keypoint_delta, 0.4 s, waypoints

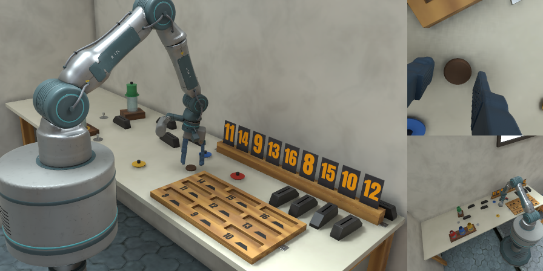R -49 701 1476, -14 99 0, -99 -14 -1, 56. Base. Camera 740, 1 37 93, 100 -3 0

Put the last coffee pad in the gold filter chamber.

R500525502 B500500500
